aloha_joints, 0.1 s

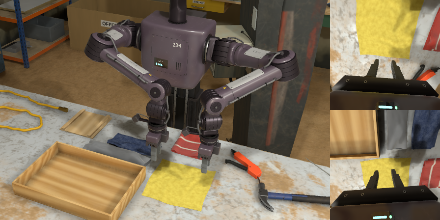R joints 102 -2 -111 88 -69 13 87, 424 74 119, 0 0 -100, -100 -6 0, 36. L joints 116 58 -130 117 -68 4 -122, 412 274 119, -1 0 -100, -100 -6 1, 36. Torso joints 745. Base. Camera 1604 558 1114, -79 -31 -53, -38 92 3
[2.021, 1.007, -2.274, 2.039, -1.188, 0.073, -2.122, 0.33, 1.776, -0.043, -1.942, 1.530, -1.199, 0.219, 1.520, 0.33, 0.745, 0.000, 0.000, 0.000]

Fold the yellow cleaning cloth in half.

[1.854, 1.015, -2.209, 1.985, -1.150, -0.019, -2.166, 0.33, 1.704, -0.065, -1.998, 1.489, -1.146, 0.164, 1.504, 0.33, 0.747, 0.000, 0.000, 0.000]
